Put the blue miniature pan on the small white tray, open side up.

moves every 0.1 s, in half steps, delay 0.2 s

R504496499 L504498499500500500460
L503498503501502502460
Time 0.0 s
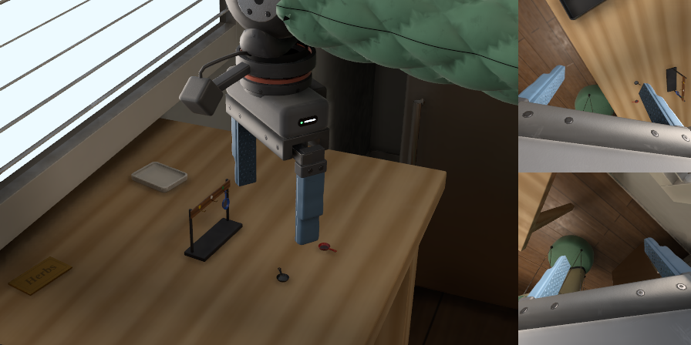C529 R517598604500600500453500588110e594559704 L501607422500600500453500588110e622570386

L502500512503504503460
L502506527507508508460
L501512542511514513460
L499518555512520519477
L497520568516524522500
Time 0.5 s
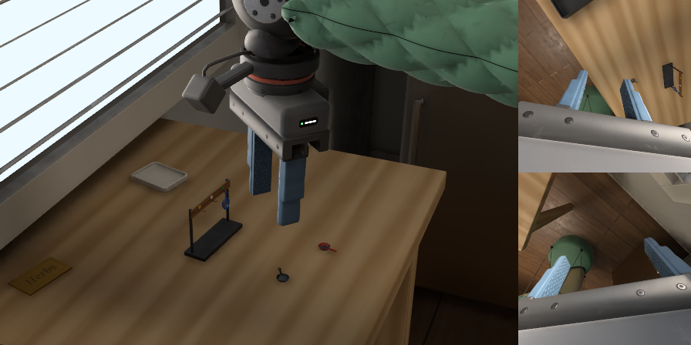C529 R517598604500600500453500588110e594559704 L501609426496600503457495590039e622571385

L497522575518526522500
R503498501 L497522575518524522500
L495524575518524524500e490544495
L495524575518526524500
L497524575518526524500
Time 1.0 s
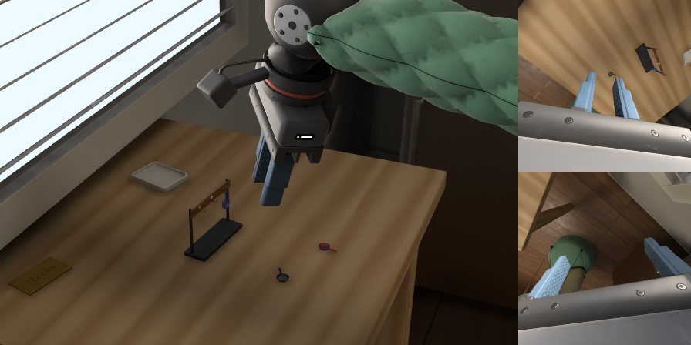C529 R517598604500600500453500588110e594559704 L499614443481597517478478595026e624581381

L497524575518526524500
R504496499 L494526571518526524500
L494528573518526524500
L494530571518524524500
L493534570518524524500e480568511
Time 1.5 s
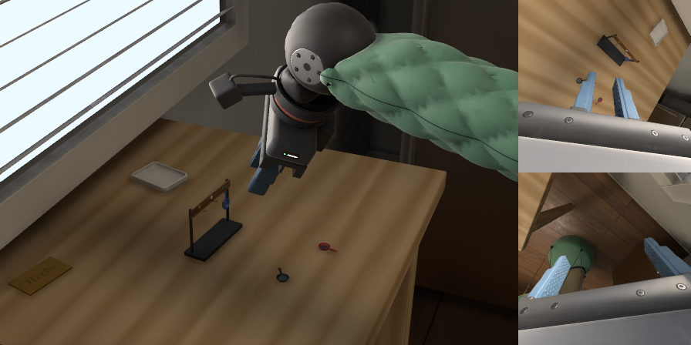C529 R517598604500600500453500588110e594559704 L496623465467585540510461591026e623594379

L490540560516524522500
L490546545512520519500
L491540530511514513500
L495528516507508508500
L498514507504504505500
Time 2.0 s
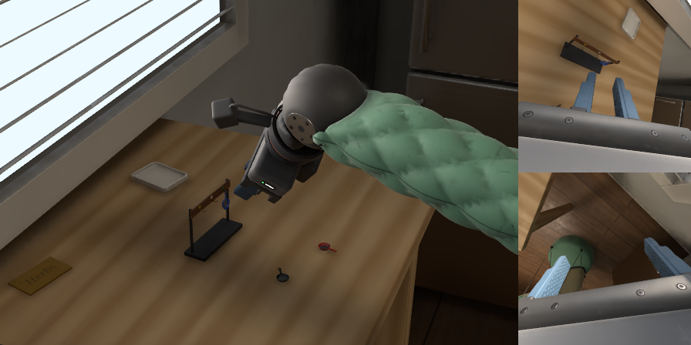C529 R517598604500600500453500588110e594559704 L493634481462572558536454581026e619611380

hold
hold
hold
hold
hold
hold
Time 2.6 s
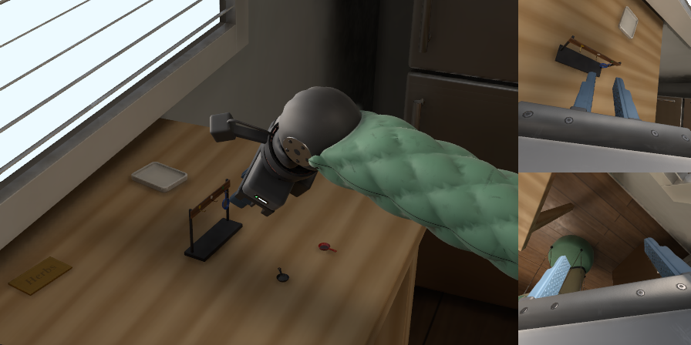C529 R517598604500600500453500588110e594559704 L492637482461569561540453579026e619617381

L506494498
hold
L504494499
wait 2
L501506504
L499516511500502500500
L494530521
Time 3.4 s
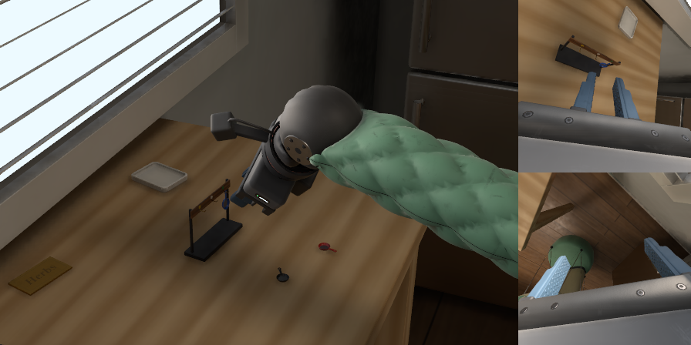C529 R517598604500600500453500588110e594559704 L492636482461569561540453579026e619617381

L490540528500502500500
L488540529500502500500
L489530525
L491518518
L495508512
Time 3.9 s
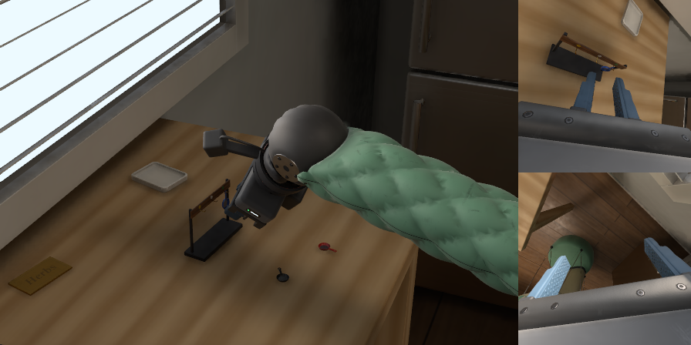C529 R517599604500600500453500588110e594559704 L490645488463570561541453578026e615621384

L499500504
hold
hold
L502498499
L502498499500500500497
hold
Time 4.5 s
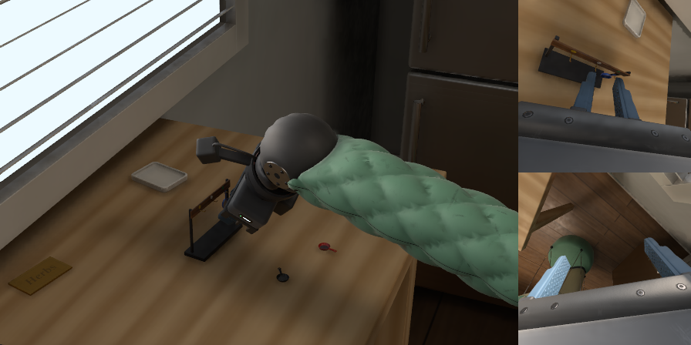C529 R517598604500600500453500588110e594559704 L488648491463570561541453578026e613623387

L502496499500500500497
L502496499500500500497
L504496499500500500497
L504496499500500500497
L502496499500500500497
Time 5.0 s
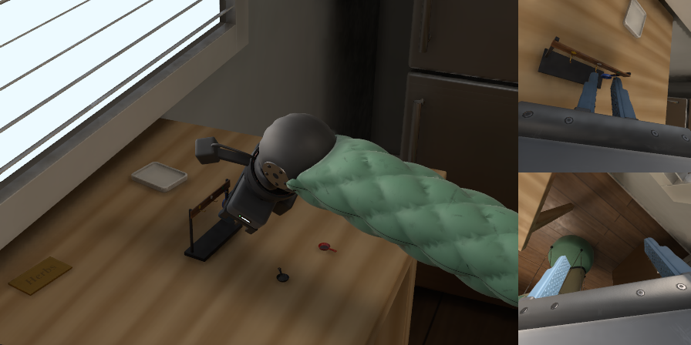C529 R517598604500600500453500588110e594559704 L488649491463570561541453578019e613623387

L502496499500500500497
hold
L504496499501500502497
hold
hold
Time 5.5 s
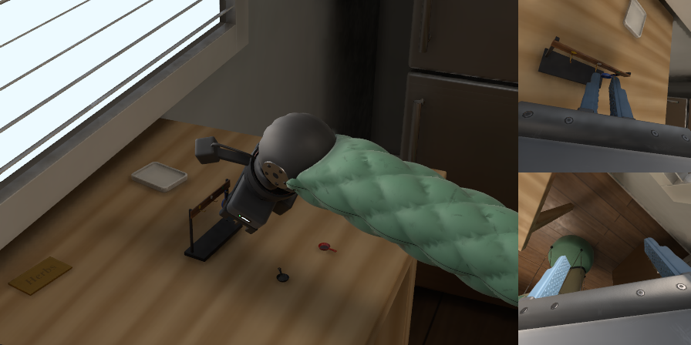C529 R517598604500600500453500588110e594559704 L488648491463570561541453578015e613623387

L502496499499500498500
L504496499496500495500
L506496498495500491500
L508494498492500488500
L508494498491500484500
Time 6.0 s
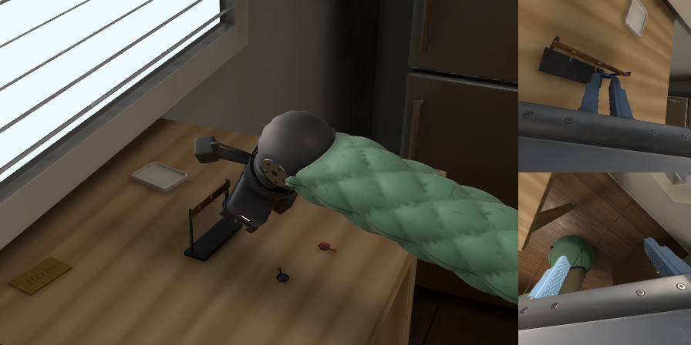C529 R517598604500600500453500588110e594559704 L488648490464571560540453579015e613622387

L508494498491500484500
L509494495491500484500e478474522
L508492493491500484500e478468522
L509492495491500484500e476476524
L510490497491500484500
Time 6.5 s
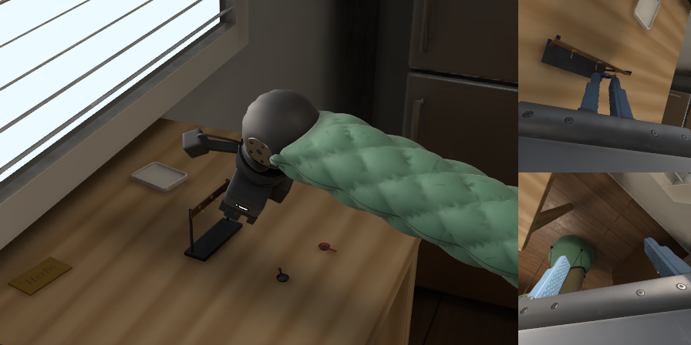C529 R517598604500600500453500588110e594558704 L489648490475580554533454583015e609615390

L510486497490500482500
L513486494488500483500
L514486491488500481500
L520482489486500477500
L522480489485500473500
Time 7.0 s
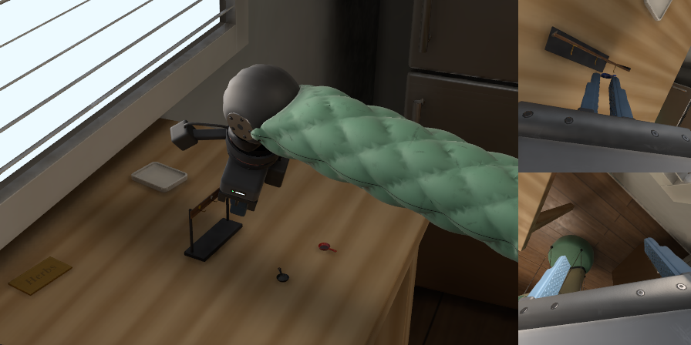C529 R517598604500600500453500588110e594559704 L491646489487587548527457586015e605608394

L520482489486500477500
L517486493488502483500
L511490494492502490500
hold
hold
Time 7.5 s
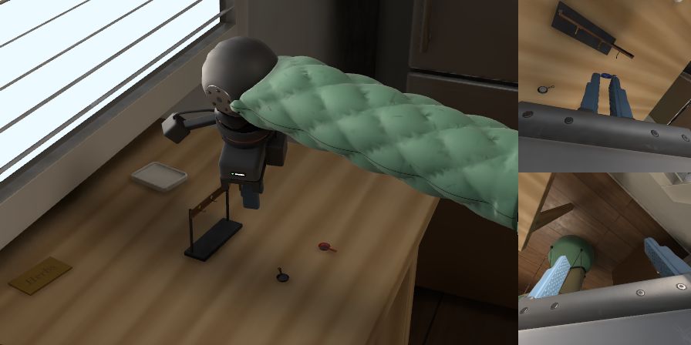C529 R517598605500600500453500588110e594558704 L496642486506593536519463591015e601600400

L502498499
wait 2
L502492499501496497500
L502486499503492495500
L504474501504484492500
L505466503503478491500
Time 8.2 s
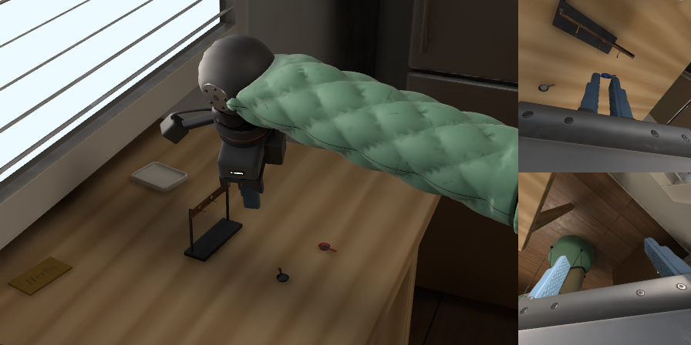C529 R517598605500600500453500588110e594559704 L496642486508593536517463591015e600599401

L501460504505472488500
L497460509508468485500e488490516
L490468516507468483500e483492525
L483476525507468483500e477494533
L477484533507468483500e469498542
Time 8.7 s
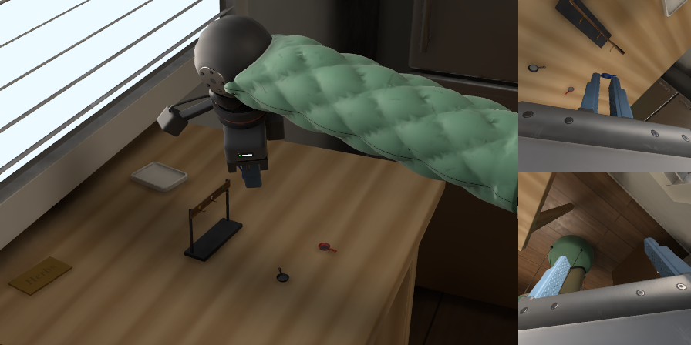C529 R517598604500600500453500588110e594559704 L495634487509590542494458591015e600596401

L471488539505466484500e467506547
L469492546505466484500e464508552
L467496547507466483500
L466496545507466483500
L464496545507466483500
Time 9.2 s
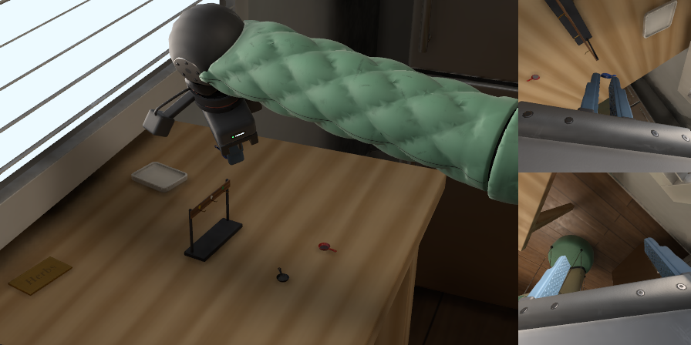C529 R517598604500600500453500588110e594558704 L489630495509587549463457582015e595594409

L464496545506466485500
L465496547506468485500
L465496547508468485500
L464498545507466483500
L466500543505466484500
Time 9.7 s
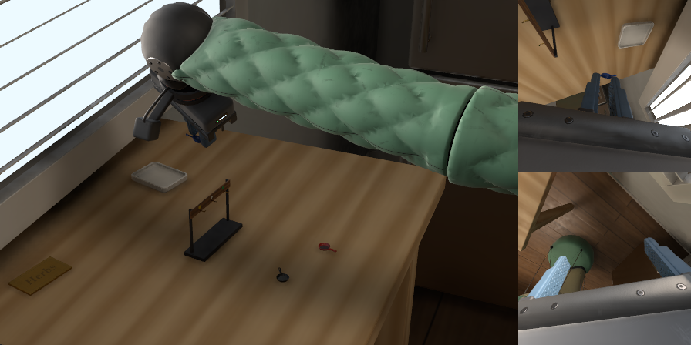C529 R517598604500600500453500588110e594558704 L477630509506582557431462561015e588595420

L467500542506466485500e476504554
L469504542508466485500
L471508535507466483500
L474514531507466483500
L477520526506466485500
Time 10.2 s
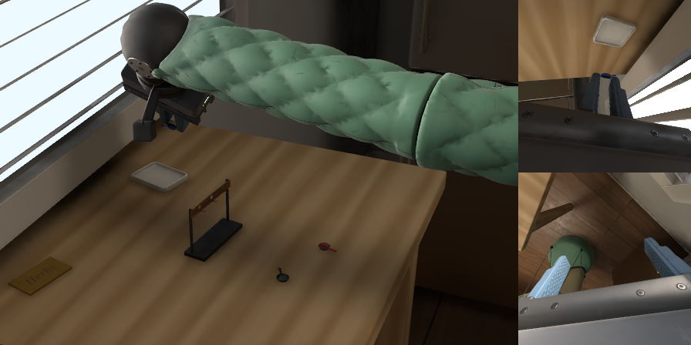C529 R517599605500600500453500588110e594558704 L468631520500578563412470537015e583595431

L483528520506468485500
L488536514507468483500
L494544506507466483500
L499550503505466484500
L499548498506470485500
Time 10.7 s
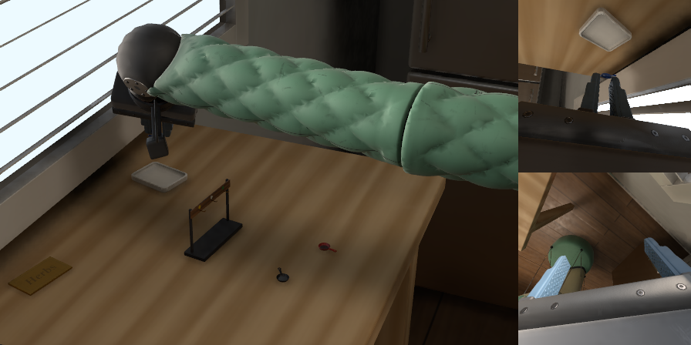C529 R517598605500600500453500588110e594558704 L461638527491574567401485504015e580599435

L500542500505476488500
L502530499504482492500
L502516499503488495500
L503504497
L504498499
